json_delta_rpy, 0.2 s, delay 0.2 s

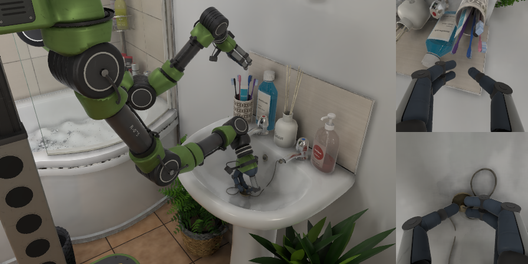R 563 -205 737, -4 -10 -99, 3 99 -10, 9, tips 0 -14 129, 12 12 130, -12 12 130. L 733 42 1109, 62 -24 -75, 15 97 -18, 22, tips 0 20 146, 12 -19 146, -12 -19 147. Camera -104 -941 1582, 46 72 -52, 84 -55 -2

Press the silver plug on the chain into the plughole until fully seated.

{"right": {"position": {"x": 7.0, "y": 5.0, "z": -0.1}, "rotation": {"roll": 0.7, "pitch": -2.3, "yaw": 0.0}}}
